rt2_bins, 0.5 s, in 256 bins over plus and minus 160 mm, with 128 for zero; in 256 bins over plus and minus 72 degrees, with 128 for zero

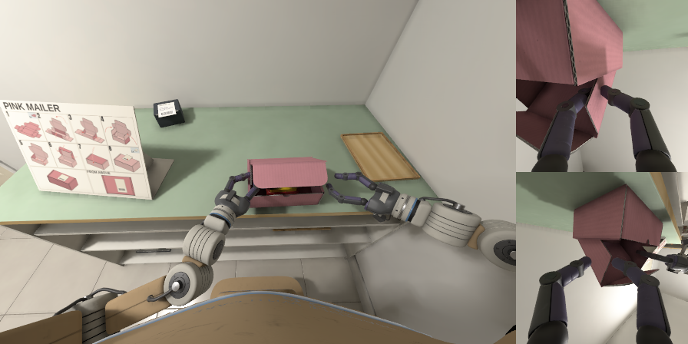R 385 -238 116, 69 66 -31, -70 71 -5, 31, tips 0 -24 146, 0 23 146. L 425 12 102, 90 -40 -18, 40 91 0, 0, tips 0 4 144, 0 -8 147. Base. Head -2 51. Camera 98 -4 524, 63 -2 -78, -3 -100 0

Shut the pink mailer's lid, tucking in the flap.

0 128 127 170 92 136 171 176 128 128 128 128 128 128 128 128 128 128 128 128 255 128 128 128 128 128 128 128 128 128 128 128
